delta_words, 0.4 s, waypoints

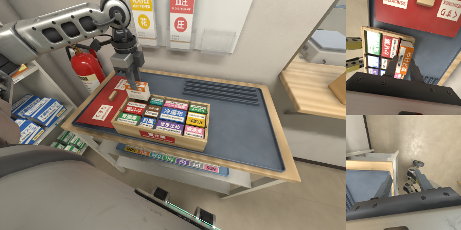R 420 254 14, 1 100 0, 3 0 -100, 62. L -137 292 381, 0 100 0, 23 0 97, 31. Base. Head 23 52. Camera 450, 0 79 62, 100 0 0

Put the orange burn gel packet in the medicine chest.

R right 0 L down 39 away 2 close 4 B500500500
